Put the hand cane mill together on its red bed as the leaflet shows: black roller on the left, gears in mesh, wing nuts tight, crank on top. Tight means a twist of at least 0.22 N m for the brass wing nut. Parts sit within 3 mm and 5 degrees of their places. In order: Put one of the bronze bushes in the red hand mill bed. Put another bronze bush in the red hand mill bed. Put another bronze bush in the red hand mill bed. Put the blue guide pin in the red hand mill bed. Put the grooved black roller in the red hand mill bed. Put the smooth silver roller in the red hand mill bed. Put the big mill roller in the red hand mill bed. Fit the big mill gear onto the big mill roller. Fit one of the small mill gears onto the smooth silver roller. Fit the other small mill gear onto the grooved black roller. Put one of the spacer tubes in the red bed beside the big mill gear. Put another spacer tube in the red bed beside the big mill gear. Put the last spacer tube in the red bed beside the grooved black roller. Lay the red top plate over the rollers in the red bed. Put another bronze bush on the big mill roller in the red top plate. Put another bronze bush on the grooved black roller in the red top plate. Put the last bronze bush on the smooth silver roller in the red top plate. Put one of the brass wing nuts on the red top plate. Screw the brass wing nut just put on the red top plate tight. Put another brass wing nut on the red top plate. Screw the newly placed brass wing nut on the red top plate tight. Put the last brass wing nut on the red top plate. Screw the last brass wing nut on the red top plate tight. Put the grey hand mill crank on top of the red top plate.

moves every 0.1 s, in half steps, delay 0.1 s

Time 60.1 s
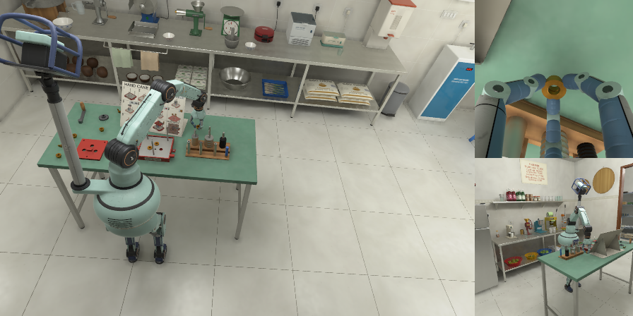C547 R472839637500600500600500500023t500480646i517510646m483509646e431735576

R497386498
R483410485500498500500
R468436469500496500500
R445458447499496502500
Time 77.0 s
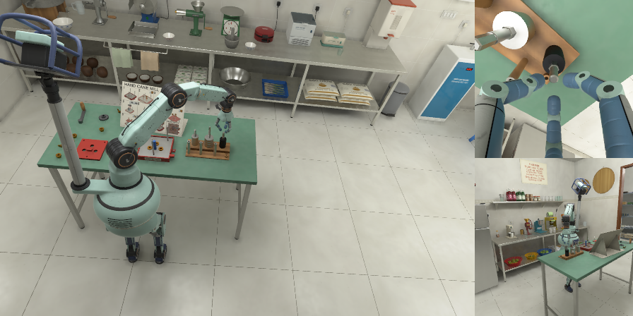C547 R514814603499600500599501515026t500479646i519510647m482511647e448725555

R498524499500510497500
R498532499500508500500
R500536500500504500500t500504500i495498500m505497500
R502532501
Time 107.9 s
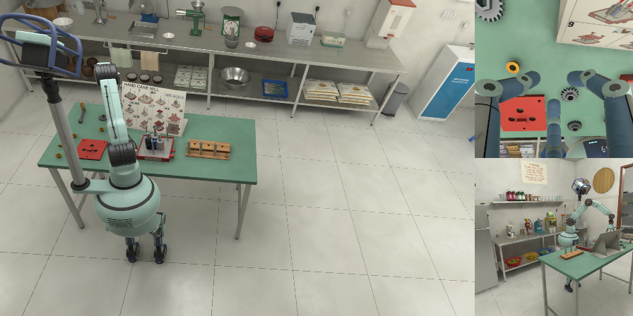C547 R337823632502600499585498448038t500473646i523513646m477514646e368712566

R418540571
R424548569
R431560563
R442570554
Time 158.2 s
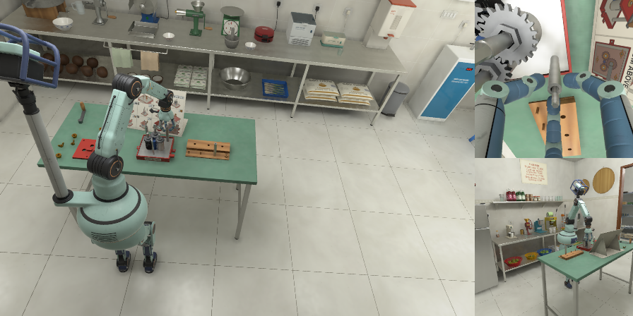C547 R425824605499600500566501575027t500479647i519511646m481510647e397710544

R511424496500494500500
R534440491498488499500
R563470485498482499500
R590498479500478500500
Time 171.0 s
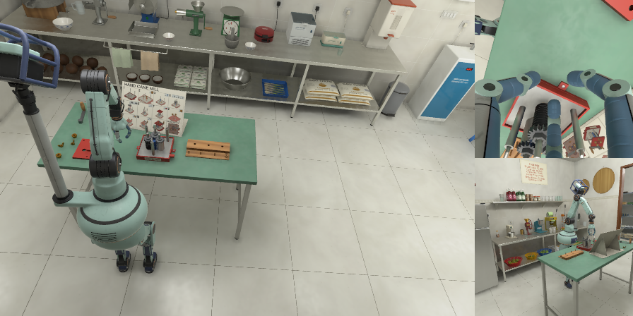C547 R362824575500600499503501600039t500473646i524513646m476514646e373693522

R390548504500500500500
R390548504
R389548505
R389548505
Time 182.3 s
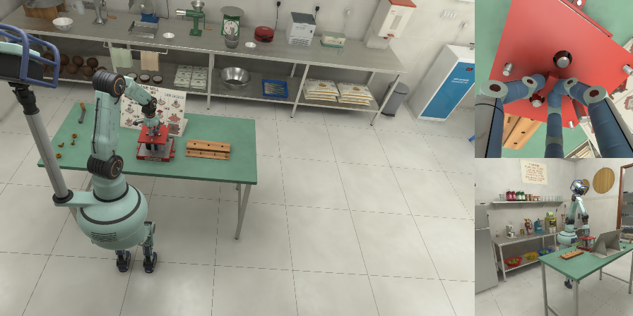C547 R409819587501599513503487599006t500480645i505504645m495504646e386694523

R500496500
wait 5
Rt500519490i476485479m524485479
Rt500509496i487492491m512492491
R498494499t500499500i500500501m500500501
Rt500498500i502501500m498501500
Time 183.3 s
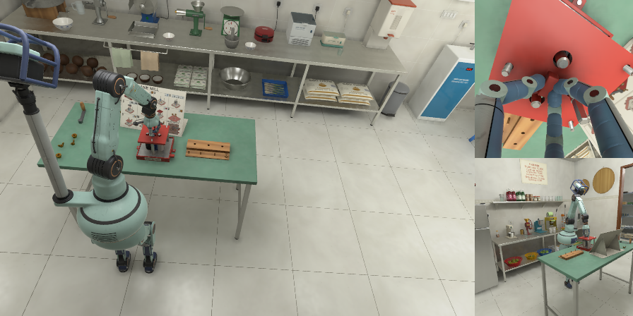C547 R409819587501599513503487599007t500479645i506504646m495504646e386694524

Rt500497500i504502500m497502500
Rt500492500i513507499m487507499
Rt500490501i515508500m485508500
Rt500494501
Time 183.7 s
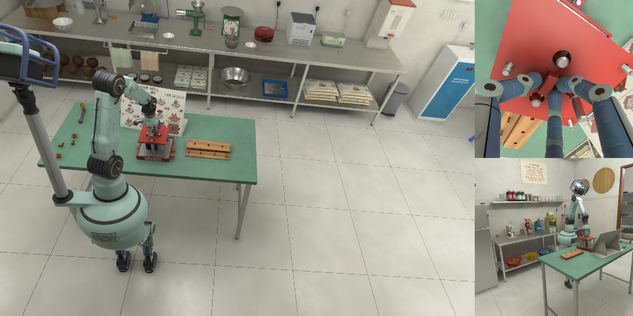C547 R409818587501599513503487599022t500473645i513508646m488508646e386694523

R500496500t500501501i506503501m493503501
R500476500t500506500
R500452500500498500500t500502500i503501500m496501500
R494432498500496500500
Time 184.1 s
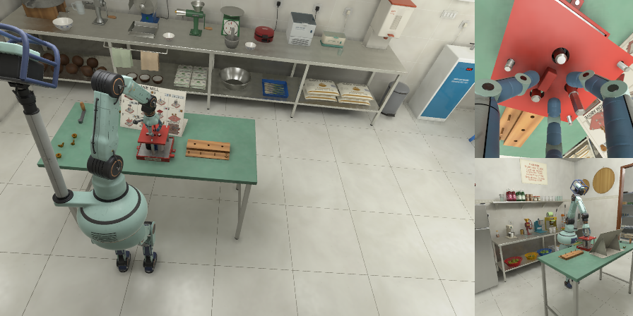C547 R409814587501599513503487599036t500473646i522513647m478513647e385693522

R485430497500494500500
R459456492499490502500
R430488488499486502500
R406514483497484500500
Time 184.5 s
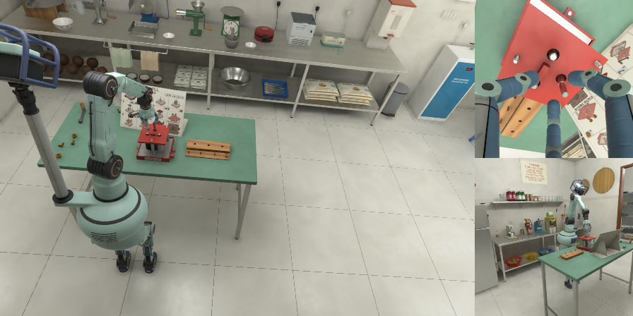C547 R402803586500599513496487599041t500471646i524514646m475514647e382690513

R394530479497482500500
R388536480497482500500
R387538478497480500500
R389538478496480502500
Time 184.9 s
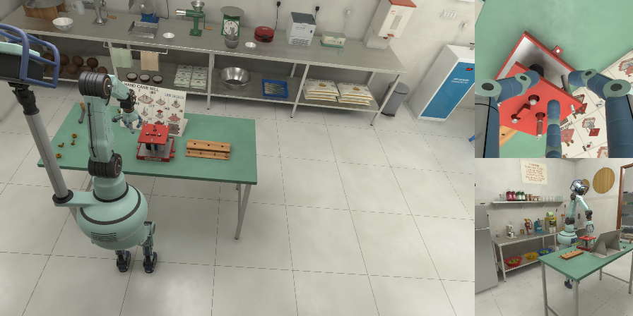C547 R379809581499599511483489598041t500471646i524514646m475514647e377689511

R389538478496482502500
R388540477496482502500
R385540477496482502500
R387540478497480500500
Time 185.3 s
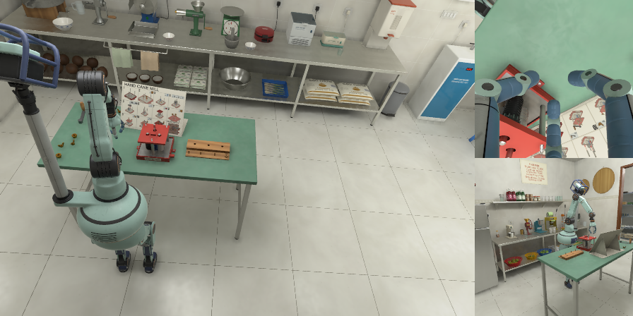C547 R354818576498600508469492595041t500471646i524514646m475514647e372690515

R387540478497480500500
R388540477496482502500
R386540476496482502500
R388540477497480500500
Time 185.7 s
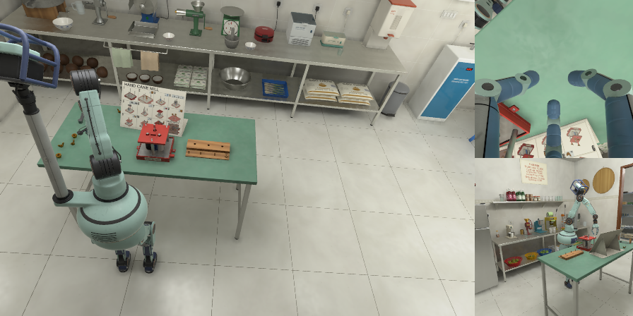C547 R329826571499600505456495590041t500471646i524514646m475514647e362695523

R388540477497480500500
R388540480496482502500
R387540478494482501500
R388540477496482499500
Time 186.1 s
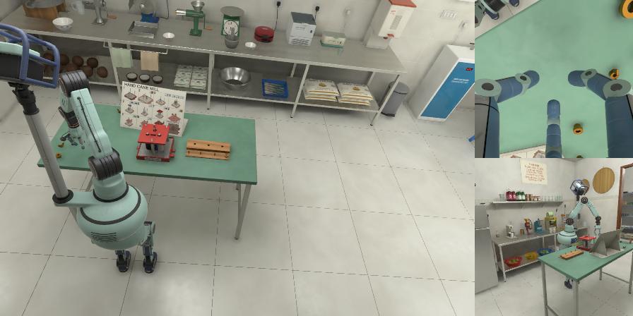C547 R305835566499600502444498582041t500471646i524514646m475514647e346702529

R388540477497482500500
R394538479499482502500
R403536480499484502500
R423528486499488502500
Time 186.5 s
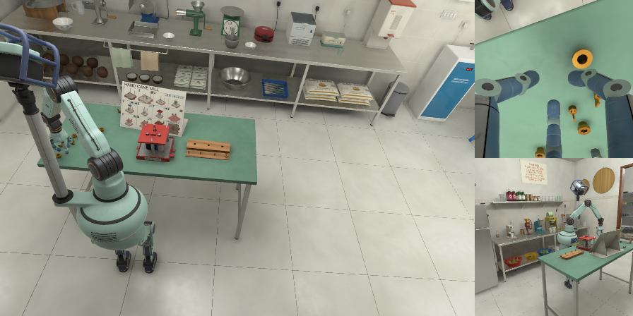C547 R281843561500600500433500574041t500471646i524514646m475514647e330713532

R450518490499492502500
R478508496
R494502498500498500500
hold
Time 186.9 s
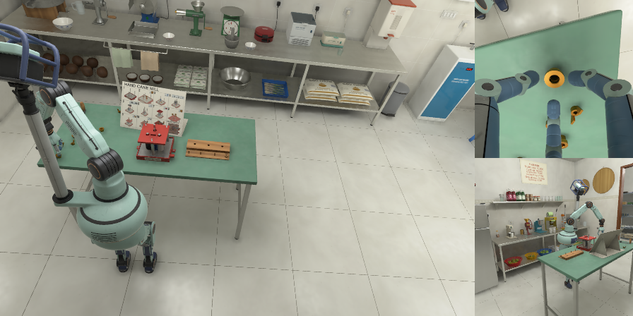C547 R272846560500600500429500571041t500471646i524514646m475514647e322719532

hold
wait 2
R500502503
hold
hold
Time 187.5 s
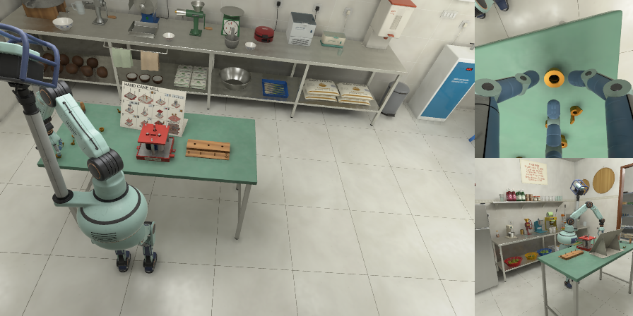C547 R272846560500600500429500570041t500471646i524514646m475514647e322719532

hold
R502514501
R500530503502500501500t500504500i496498500m504498500
R500534503
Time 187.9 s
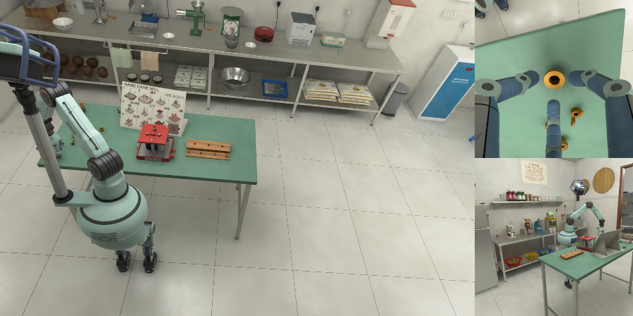C547 R272848560500600500429500570041t500471646i524514646m475514647e322720532

R500528500t500504500i496498500m504498500
R500516500t500504500i496498500m504498500
R500506500t500504500i496498500m504498500
Rt500504500i496498500m504498500
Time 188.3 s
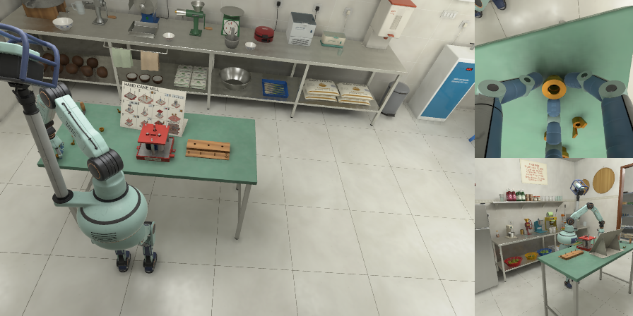C547 R272853560500600500429500570030t500477646i520512646m480512647e319724534

Rt500504500i496497500m504498500
Rt500501500i499499500m502499500
Rt500506497i491495495m509495495
Rt500512494i484490491m516491491
Rt500516492i480488488m521488488
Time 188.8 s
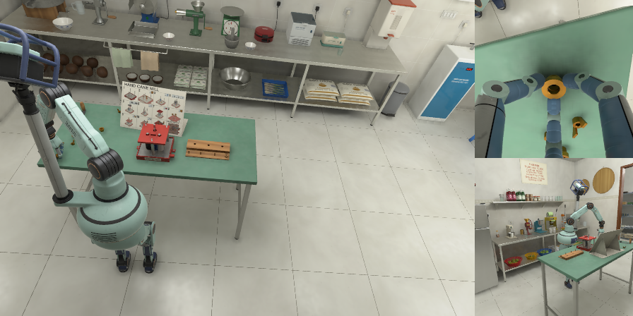C547 R272853560500600500429499570025t500479646i517510646m482510646e319724534

R502496501m519489489
R508478503
R521458505500498500500i480490489
R552452514
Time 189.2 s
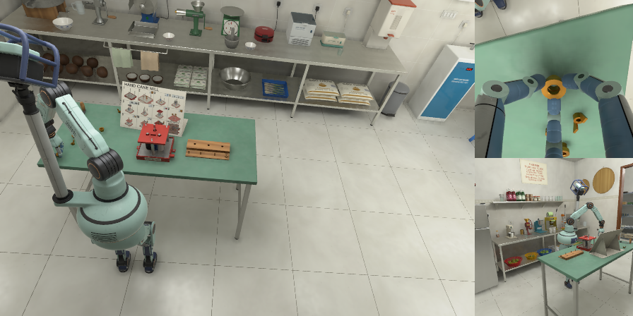C547 R273850561500600501429499570023t500480646i517509646m483510646e321722533

R581454522500498500500
R600456527498496499500
R609458528498496499500
R607460530
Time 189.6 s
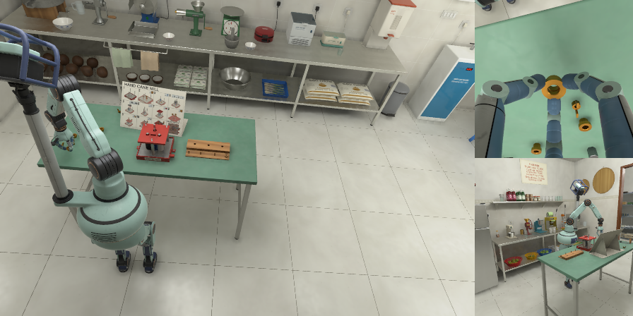C547 R292840565499600500427499568023t500480646i517510646m483510646e333712533

R609460531500498500500
R610462529500496497500
R610462529500496497500
R607460530
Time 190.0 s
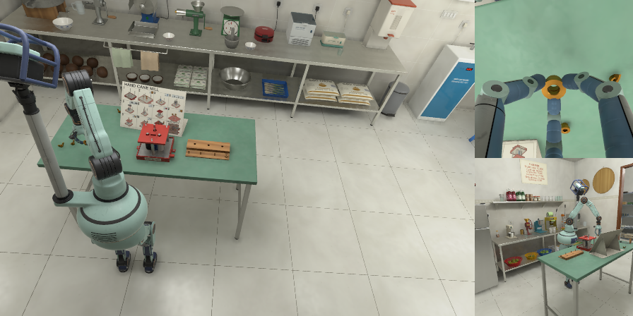C547 R316832572499600500425499567023t500480646i517510646m483510646e349702531

R610460529501496498500
R610462529
R609462531500498497500
R607460530500496497500
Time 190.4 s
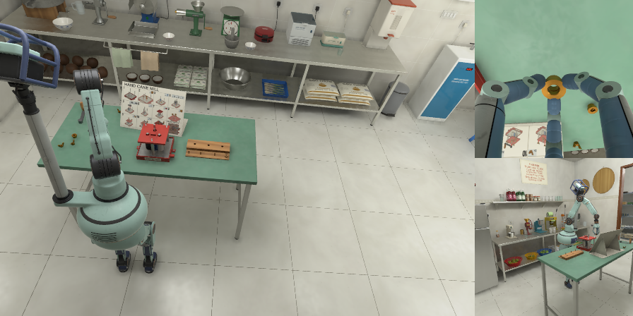C547 R340823578499600501424498565023t500480646i517510646m483510646e363696526

R609460531
R610462529500498497500
R610462529500496497500
R609462531
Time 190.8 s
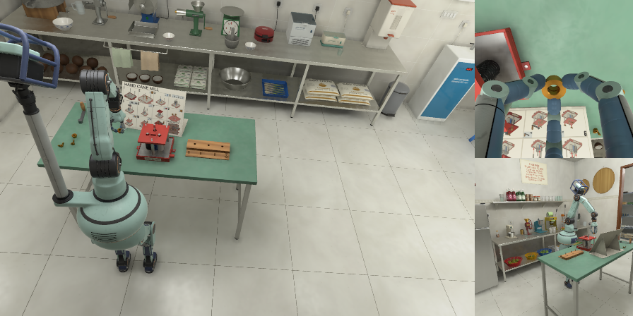C547 R364814584499600500422499563023t500480646i517510646m483510646e372693522

R610460529500498497500
R612460530500496497500
R609464531
R605472530498498499500
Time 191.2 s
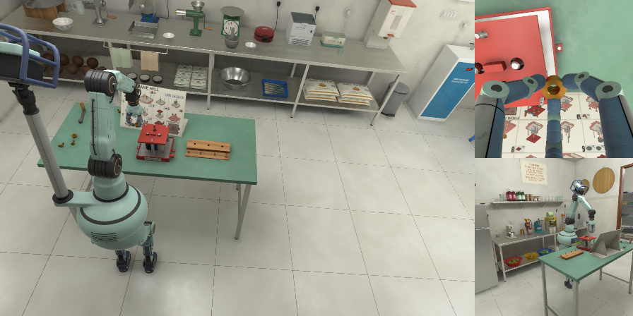C547 R388806590499600500421499561023t500480646i517510646m483510646e379693521

R597480527500496497500
R577494520
R550506512
R524506508500500500500m518488490
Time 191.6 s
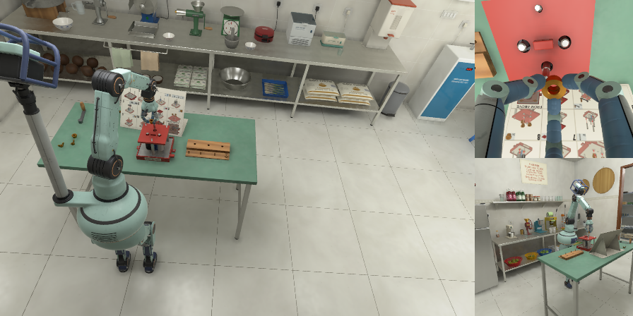C547 R407803595499600500420499559023t500480646i517510646m483510646e385695525

hold
R500500500501500498500
hold
hold
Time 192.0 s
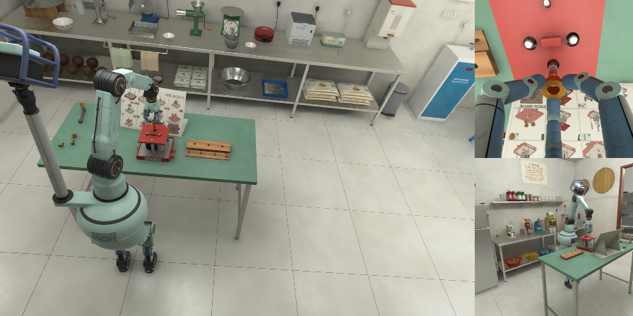C547 R409803596500600500419499559023t500480646i517510646m483509646e386696526

R500506500
R500514500
R500524500
R500530500
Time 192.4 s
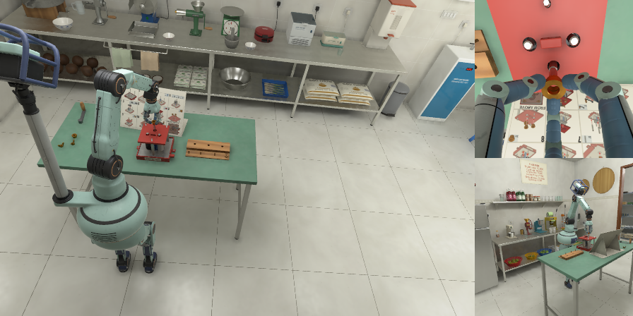C547 R409805596500600500419499559023t500480646i516510646m483509646e386696527

R500534500
R500532500
R500530500
R500528500
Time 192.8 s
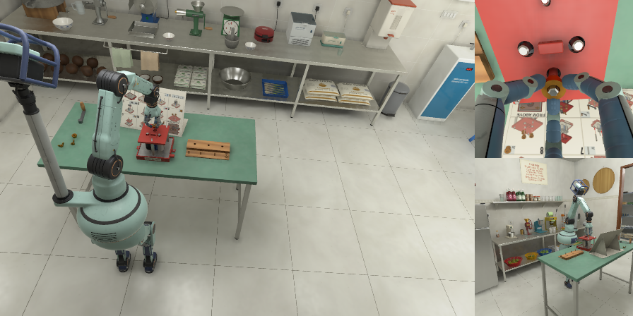C547 R409813596500600500419499559023t500480646i516510646m483509646e387698530

R500524500
R500518500
R500514500
R500512500
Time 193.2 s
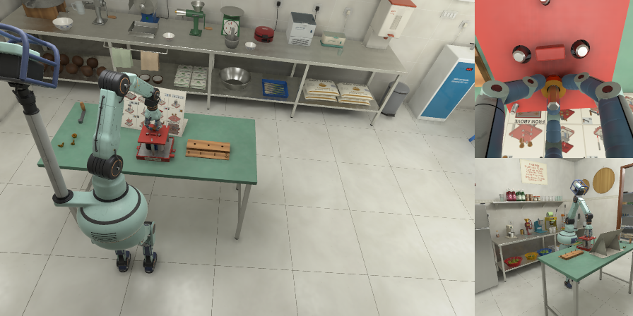C547 R409817596500600500419499559023t500480646i516510646m483509646e388700533

hold
R500502500i481489489m519490489
hold
hold
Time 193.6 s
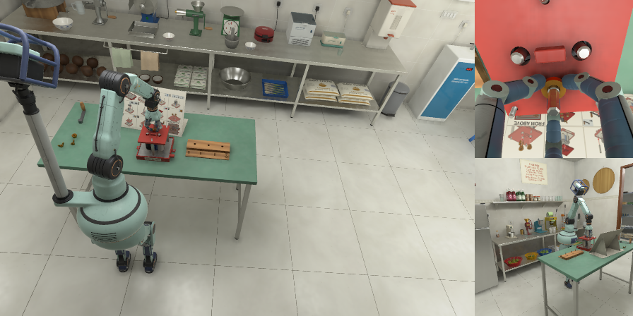C547 R409819596500600501419499559023t500480646i517510646m483510646e388700534

R500498500t500511495i486491492m514492492
Rt500504499i495497498m505497498
R500498500t500499500i501501500m499500500
Rt500497500i502502500m497501500
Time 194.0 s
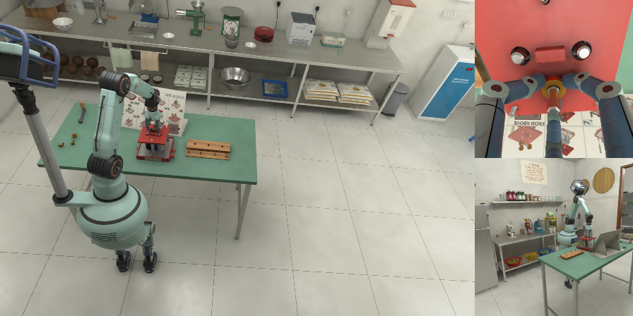C547 R409819596500600501419499559025t500479646i518510646m482510646e388700534

Rt500496500i503502500m496502500
hold
Rt500498500i503502500m497502500
R500490500t500499500
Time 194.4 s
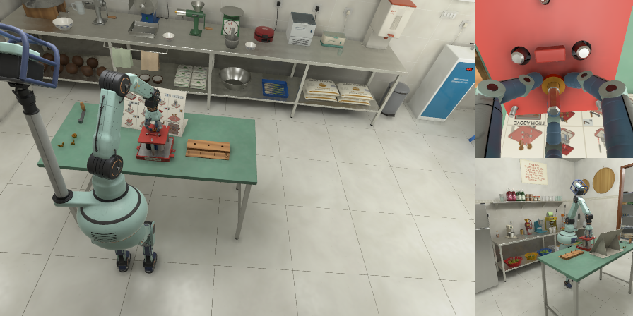C547 R409818596500600501419499559032t500475646i520512646m479512646e388700533

R500470500t500499500i502501500
R497448500t500497500i503502500m497502500
R494430501t500497500
R482428501i502501500
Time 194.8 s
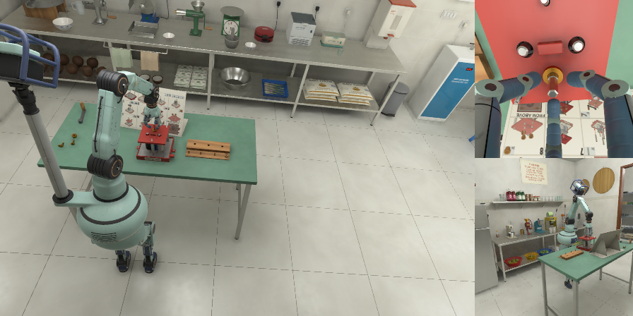C547 R409810596500600501419499559038t500473646i523514646m476513646e387698530

R456452502
R429484505500502500500
R407510508
R394526509
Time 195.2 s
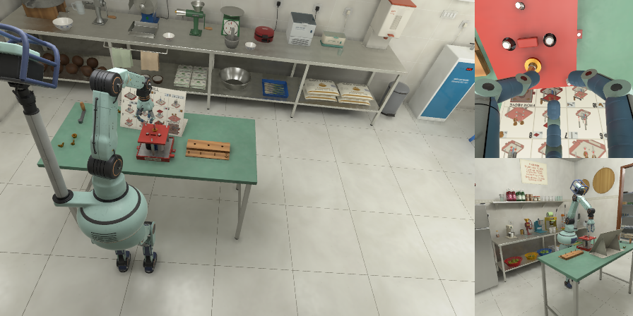C547 R397802597500600501420500560041t500472646i524514646m475514646e383694524

R391538506
R391542506499502502500
R392542508
R392542508
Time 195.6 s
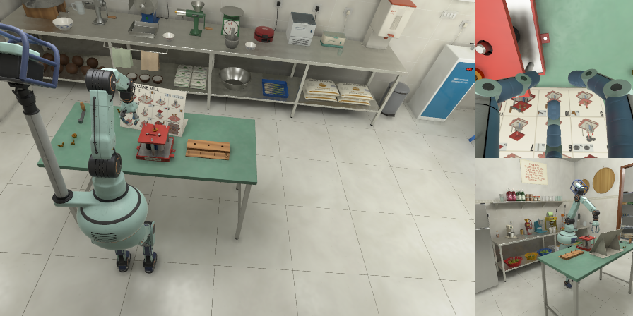C547 R373810598501600500421500561041t500472646i524514646m475514646e376696528

R394542509502502501500
R394542509
R392542508
R394542506
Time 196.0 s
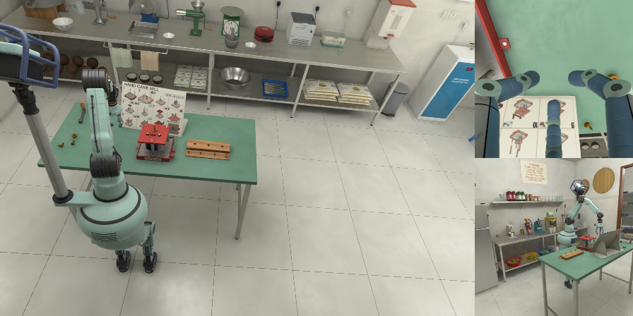C547 R350819600501600500421500562041t500472646i524514646m475514646e367701535

R391542506500502503500
R392542508
R392542508
R395542507
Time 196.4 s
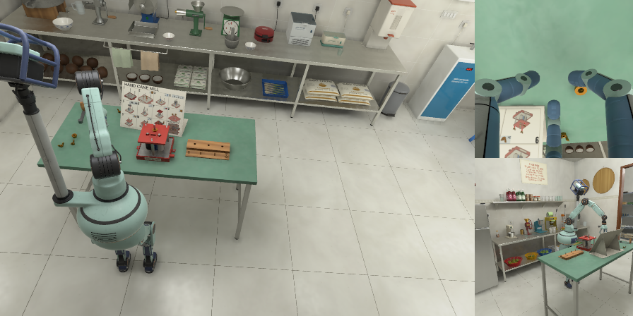C547 R326828602501600500422500562041t500472646i524514646m475514646e356708542

R394542506500502500500
R392542508
R394542509
R398542507500502503500
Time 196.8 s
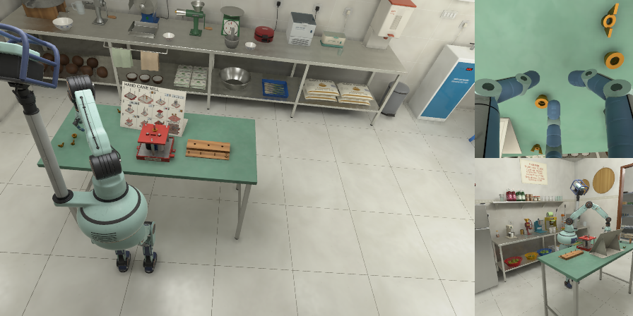C547 R302837603501600500422501563041t500472646i524514646m475514646e342720548

R404538506
R416532505
R439524505
R462516504
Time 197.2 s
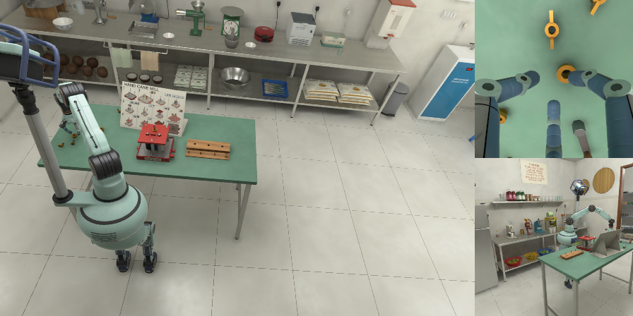C547 R282845604501600500423501564041t500472646i524514646m475514646e330733551

hold
R497502500
hold
hold
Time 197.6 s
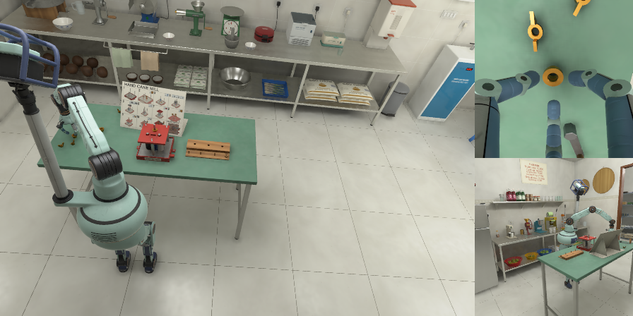C547 R279847605500600500423500564041t500472646i524514646m475514646e327737551

R501514498
R502528497t500504500i496498500m504498500
R503532500
R502526501t500504500i496498500
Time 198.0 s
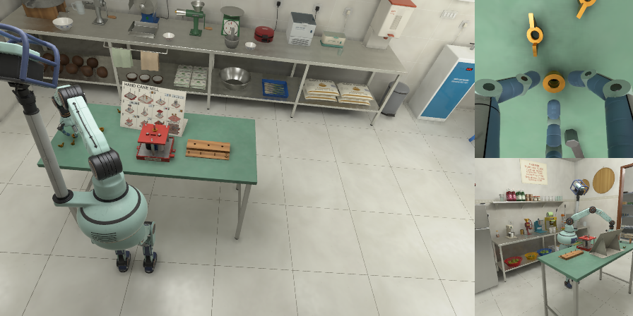C547 R279851604500600500423500564038t500474646i523514646m476514646e326738552

R500516500t500504500i496497500m504498500
Rt500504500i496497500m504498500
Rt500504500i496497500m504498500
Rt500504500i496498500m504498500
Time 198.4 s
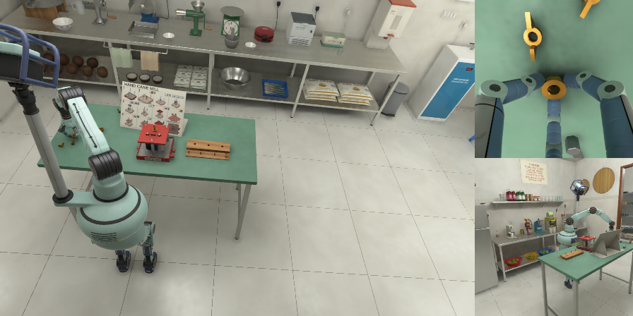C547 R279853605500600500423500564028t500478646i519511647m481511646e326740553

Rt500502500i497498499m503498499
Rt500508496i489494494m510494494
Rt500514493i482489489m517490490
Rt500516492i480488488m519489489
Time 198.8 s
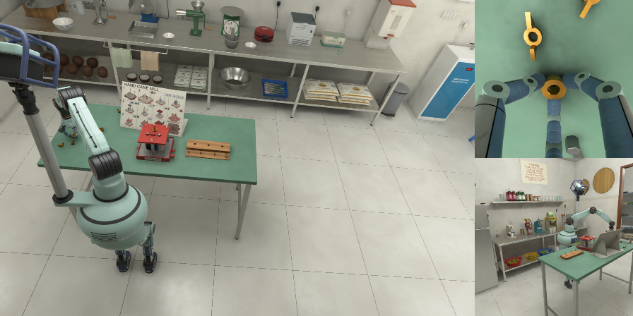C547 R279853605500600500423500564025t500480646i517510646m482510646e326740553

R503496500t500510495i487492493m512493494
R508478499500502500500
R518456499
R548448493500502500500
